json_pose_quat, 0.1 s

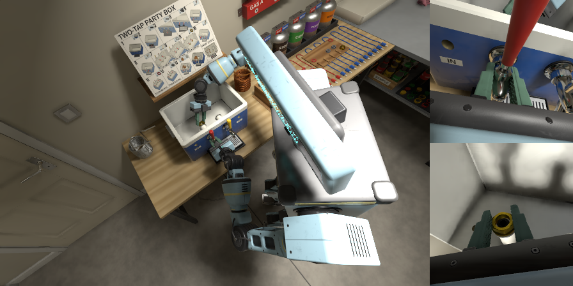R 471 -340 160, 14 59 -80, -70 -51 -50, 30. L 387 -219 163, 55 -75 -37, -81 -59 1, 23. Base. Camera 207 273 1079, 17 -46 -87, -99 -5 -16
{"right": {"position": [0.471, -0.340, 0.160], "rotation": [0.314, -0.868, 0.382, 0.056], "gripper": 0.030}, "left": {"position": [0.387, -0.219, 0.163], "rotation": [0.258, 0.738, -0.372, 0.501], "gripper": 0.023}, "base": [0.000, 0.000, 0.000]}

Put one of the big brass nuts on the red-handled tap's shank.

{"right": {"position": [0.473, -0.336, 0.157], "gripper": 0.000}, "left": {"position": [0.387, -0.219, 0.164], "rotation": [0.259, 0.736, -0.372, 0.502], "gripper": 0.000}}
